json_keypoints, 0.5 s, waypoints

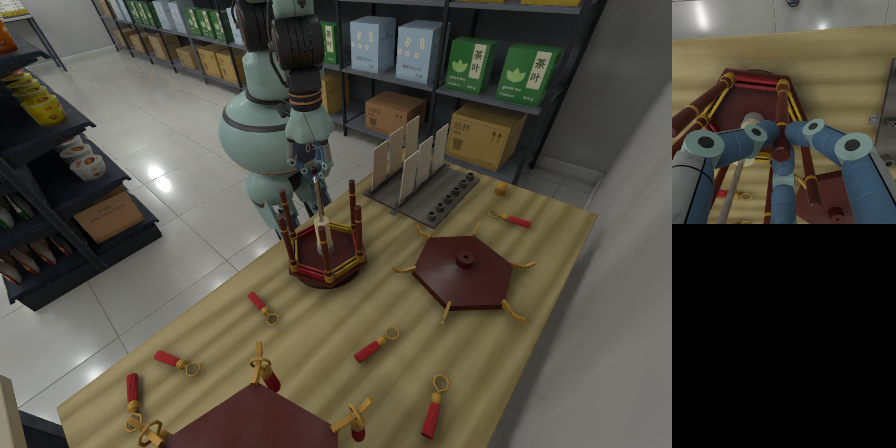R 261 -185 186, -1 0 -100, 65 76 -1, 7, tips 0 -13 146, 9 5 146, -11 6 146. Base. Camera 649 -595 562, -47 55 -69, 81 58 -8
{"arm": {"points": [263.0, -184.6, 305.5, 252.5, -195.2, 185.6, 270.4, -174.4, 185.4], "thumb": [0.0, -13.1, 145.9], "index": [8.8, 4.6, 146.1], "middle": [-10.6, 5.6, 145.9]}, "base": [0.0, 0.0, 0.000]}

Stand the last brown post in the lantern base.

{"arm": {"points": [261.8, -186.0, 281.7, 251.3, -198.0, 161.7, 272.6, -173.2, 161.8], "thumb": [0.0, 8.0, 132.8], "index": [-17.6, -9.5, 125.6], "middle": [14.7, -8.4, 126.4]}, "base": [0.5, 0.0, 0.000]}
